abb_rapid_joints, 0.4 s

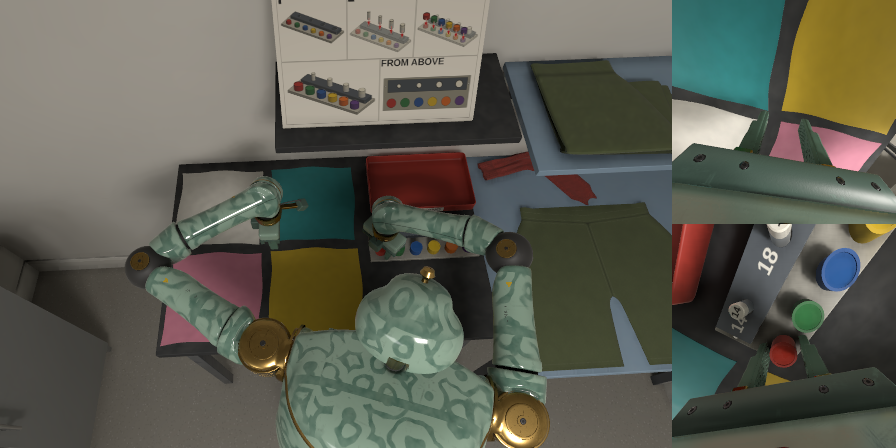R joints 119 -5 -114 80 130 -81 130, 510 73 25, 1 0 -100, -46 -89 0, 41. L joints 111 78 -89 124 131 -115 12, 438 356 97, 0 0 -100, -95 -31 0, 43. Torso joints 172. Base. Camera -35 61 1197, 45 12 -89, 26 -96 0
T_ROB_R: MoveAbsJ [118.9,-5.1,-113.6,79.9,129.5,-81.2,130.0], vmax, fine, tool0;
T_ROB_R: g_MoveTo 40.8;
T_ROB_L: MoveAbsJ [110.7,78.1,-88.7,123.7,131.4,-114.8,11.9], vmax, fine, tool0;
T_ROB_L: g_MoveTo 42.8;
Set_torso [171.8];
Set_base [0.0,0.0,0.0];

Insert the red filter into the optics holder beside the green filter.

T_ROB_R: MoveAbsJ [121.1,-4.2,-111.9,80.4,132.1,-83.2,129.5], vmax, fine, tool0;
T_ROB_R: g_MoveTo 42.1;
